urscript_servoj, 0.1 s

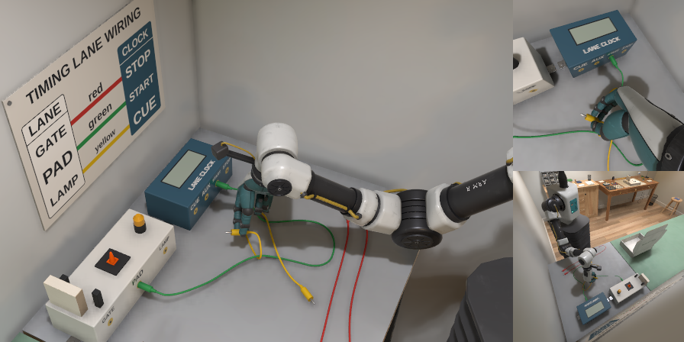R joints 31 20 96 13 -109 90, 531 -354 68, 21 49 -84, 10 -87 -48, 5, tips 15 37 124, 23 57 125, 6 57 125, -10 43 56, -22 42 50. Torso joints 310. Base. Camera 563 529 1052, -5 -73 -68, -100 6 1
servoj([0.5352, 0.3502, 1.6687, 0.2215, -1.9033, 1.5794])
rq_move(240)
set_thumb([0.015, 0.037, 0.124])
set_index([0.023, 0.057, 0.125])
set_middle([0.006, 0.057, 0.125])
set_ring([-0.010, 0.043, 0.056])
set_little([-0.022, 0.042, 0.050])
set_torso([0.310])
set_base([0.000, 0.000, 0.0000])

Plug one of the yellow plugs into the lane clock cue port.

servoj([0.6427, 0.3435, 1.4649, 0.1759, -1.9166, 1.8278])
rq_move(255)
set_thumb([0.017, 0.055, 0.117])
set_index([0.021, 0.047, 0.121])
set_middle([0.005, 0.049, 0.121])
set_ring([-0.010, 0.042, 0.056])
set_little([-0.021, 0.041, 0.051])
set_base([0.000, 0.000, -0.0007])
